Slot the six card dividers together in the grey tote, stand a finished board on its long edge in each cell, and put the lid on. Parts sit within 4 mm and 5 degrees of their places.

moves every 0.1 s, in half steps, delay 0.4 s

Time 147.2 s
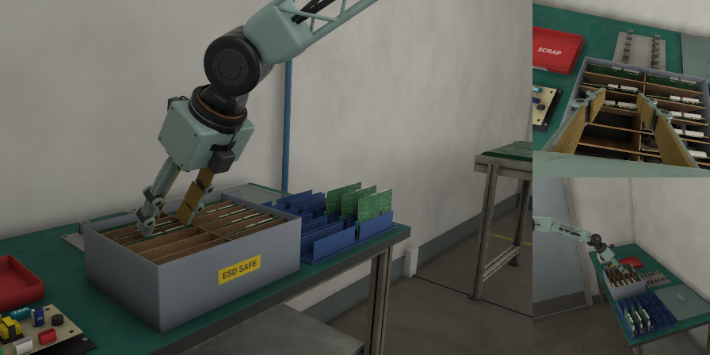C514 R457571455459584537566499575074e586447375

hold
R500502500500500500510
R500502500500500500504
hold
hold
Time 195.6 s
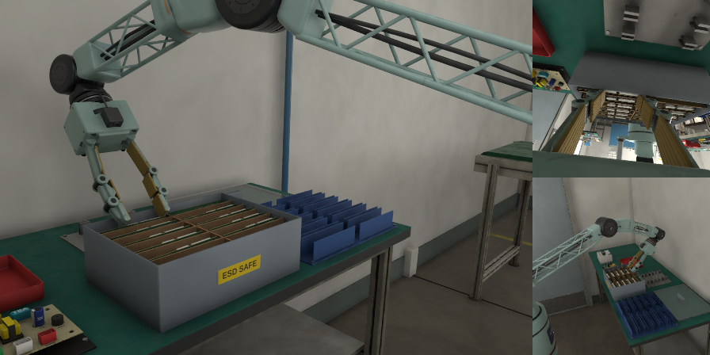C514 R441572470550572452569500572074e498473458

R499498497508496510500
R497508501506496506500
R499510502
R498512499503498502500
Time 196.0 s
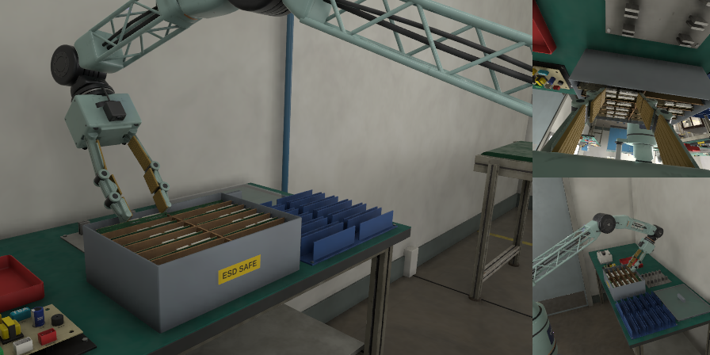C514 R442569470548576455568500573074e500466457

R498510499
hold
hold
hold
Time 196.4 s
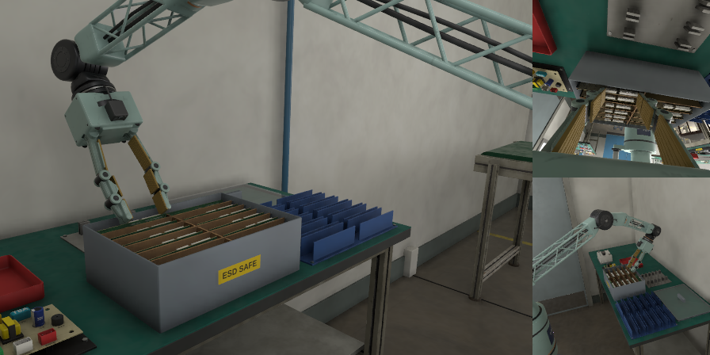C514 R442570470546579459566500575074e501460454

R500500500500500500510
R500500500500500500504
hold
hold
hold
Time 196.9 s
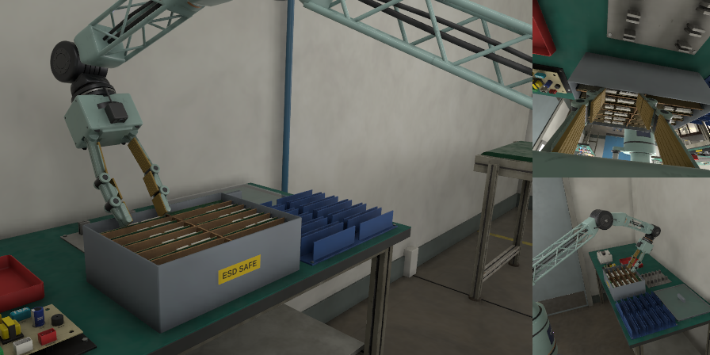C514 R442571470546580460566500575074e501460454

R500498500
R500490500
R502472501
R504456505502500501500
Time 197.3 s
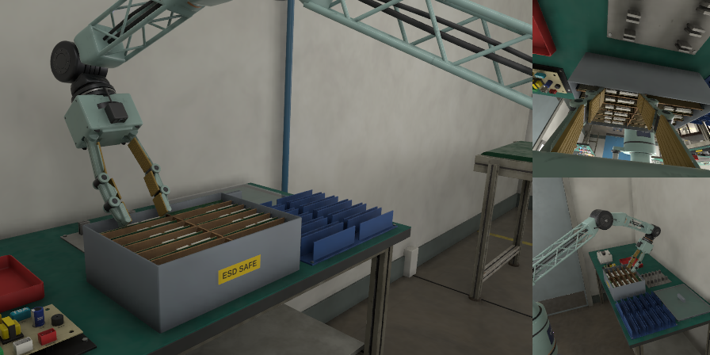C514 R442571470546580460566500575078e501460454

R519450519506500506500
R535456535512502512500
R554472554517502518500
R562488567521504523488
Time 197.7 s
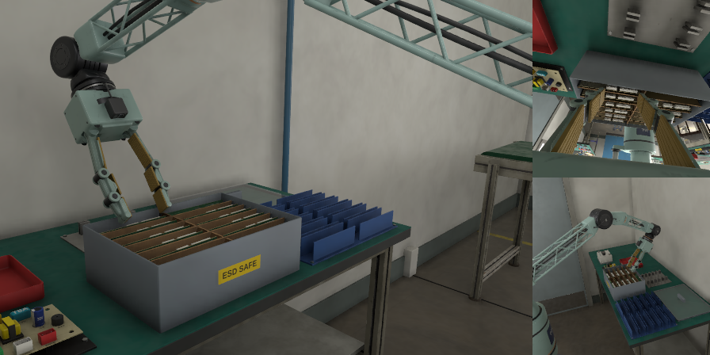C514 R442568470546580460566500575078e502459453

R570496573524504526500
R572496577525502527500
R572496574527502528500
R566498571528502527500
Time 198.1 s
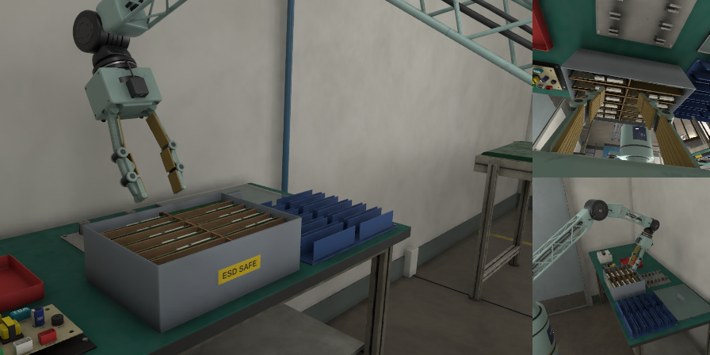C514 R450561478537587467567499574078e511443453

R549508551522502518500
R526522530514500508500
R510524513
hold
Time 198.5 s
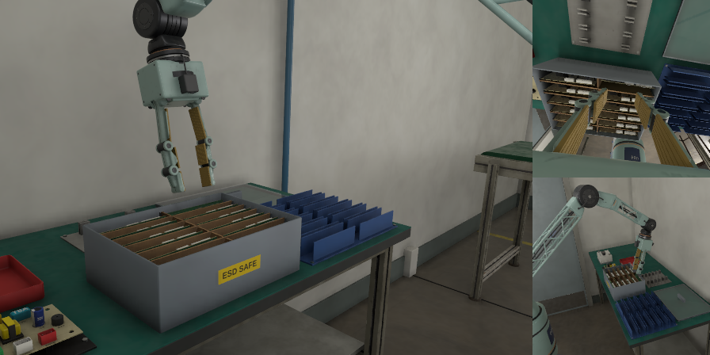C514 R465561494519596480569501572066e530421454

hold
hold
hold
hold
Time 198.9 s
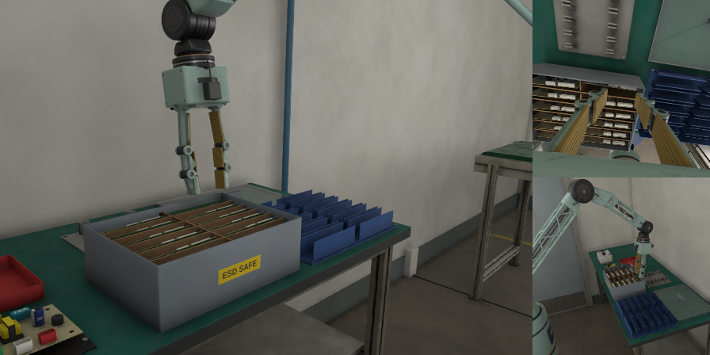C514 R470564500512598487569500572066e539413454

R498514499
R498528496
R498536496
R498530499
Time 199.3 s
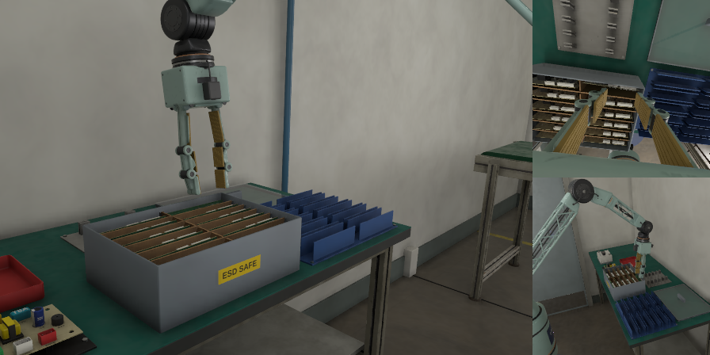C514 R470564499513598488569500572066e539413454

R499522502
R500516500
R500508500
hold
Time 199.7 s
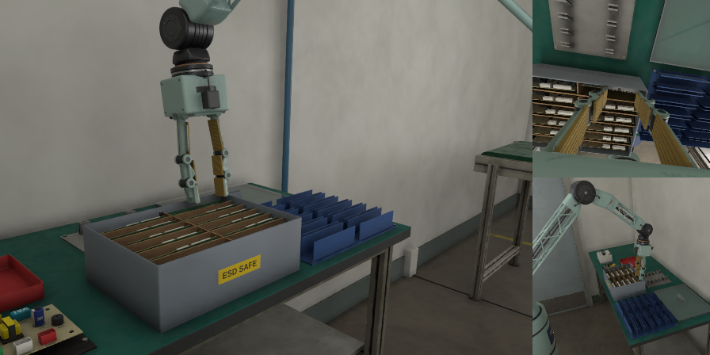C514 R470569499513598488569499572066e537415454

R501508498500500500500
R504508498
R506506494
R508506491
R511506490
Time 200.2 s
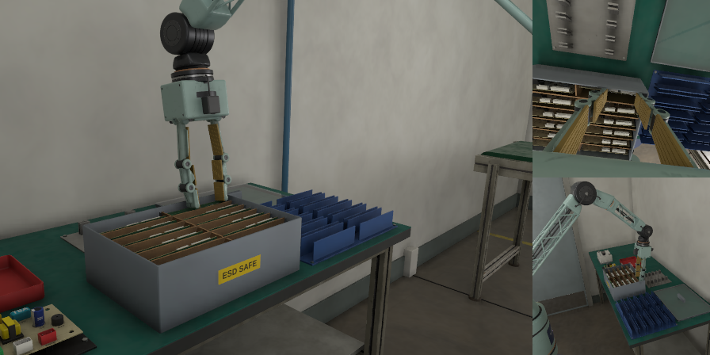C514 R470571499513598488569500572066e536416455

R511506490
R510506492
R508506491
R506508494498500496500
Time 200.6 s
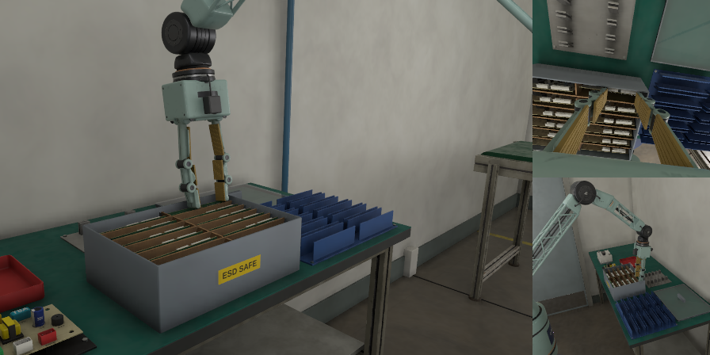C514 R471571498512599488569500572066e537415455

R504508498496500495500
R500508500494500494500
R500508500494500494500
R500508500496500495500
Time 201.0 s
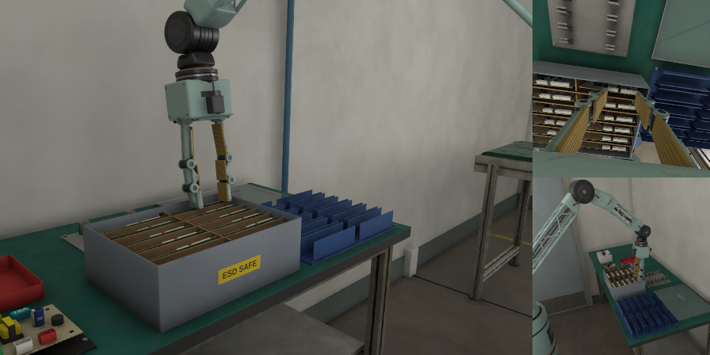C514 R472571497512599488569500572066e538414454

hold
hold
hold
R502508501498500499514
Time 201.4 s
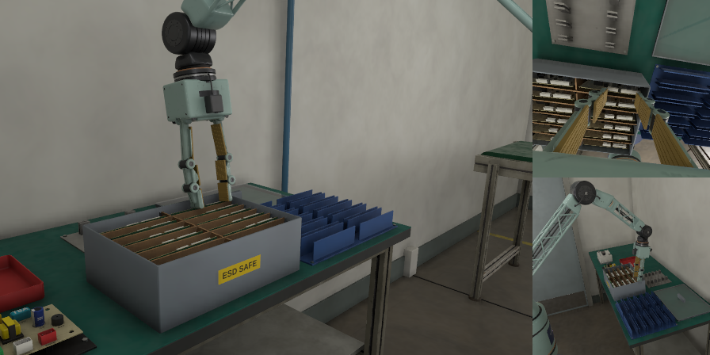C514 R472570497515598486569500572066e536416455

R503508502
hold
hold
R500504500501500498497
hold
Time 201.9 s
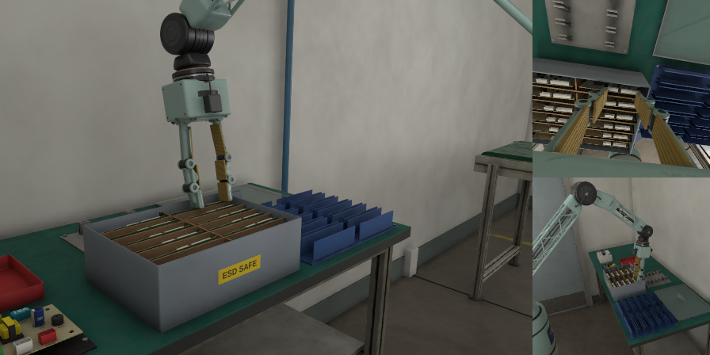C514 R472570497516598485569500572066e536417455

hold
R503504499500500500500
hold
hold
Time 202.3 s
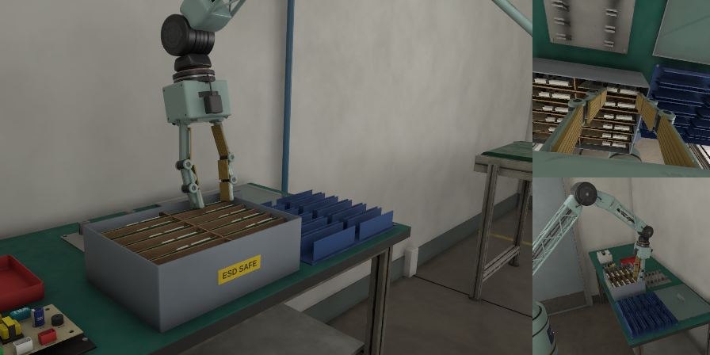C514 R473571497516597484569500572078e536417456

hold
R499504502498500496500
R499504502496500495500
R499506502493500493500
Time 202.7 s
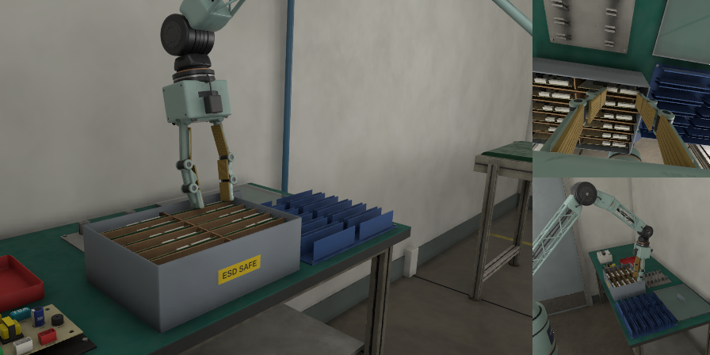C514 R473571497516597484569500572077e536417456

R502504501491500492500
R498506503490500489500
R499504502490500489500
R497506501490500489500
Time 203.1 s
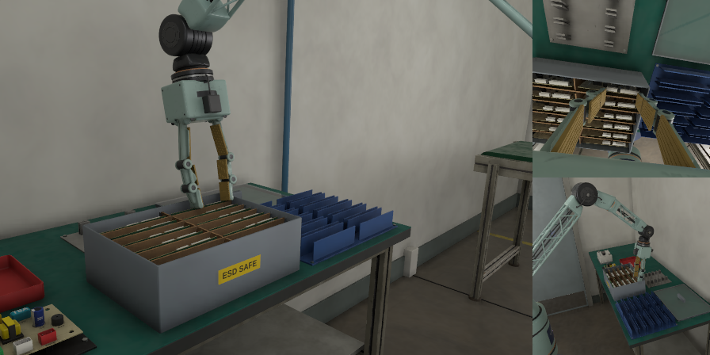C514 R472571497518597483569500572077e535418456

R499506502490500489500
R499506502488500488500
R499506502488500488500
R497506501488500488500
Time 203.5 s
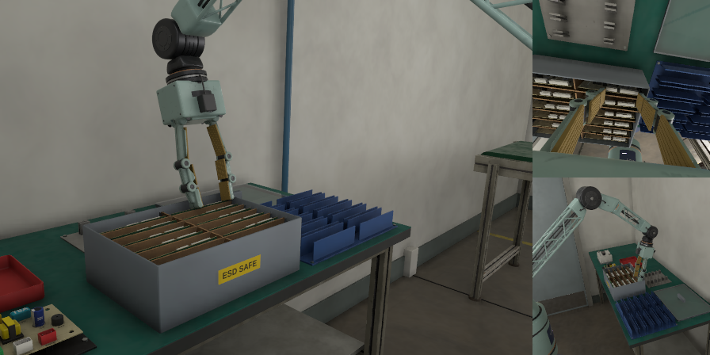C514 R472571497523595477569500572078e531424460

R498506499490500489500
R498506499490500489500
R499506502490500489500
R497506501488500488500
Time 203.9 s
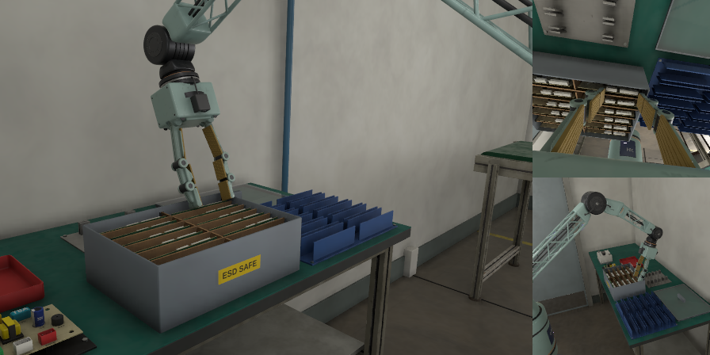C514 R472571498530591471569500572078e527431464

R499506502490500487500
R497506501490500487500
R497506501490500487500
R499504502488500488500
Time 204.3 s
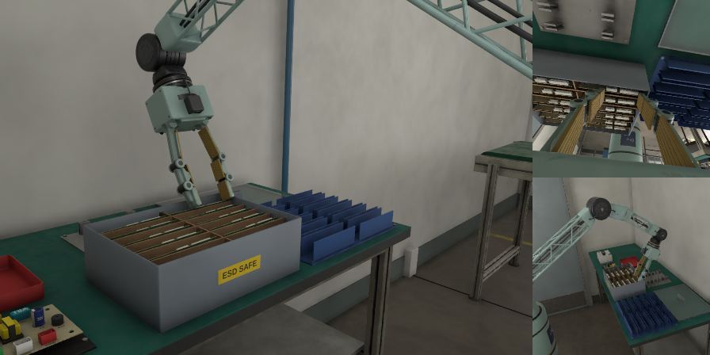C514 R471571498537586464569500572078e523440468

R499500502488500488500
R498500503490500489500
R496502502494500491500
R499502502496500495500
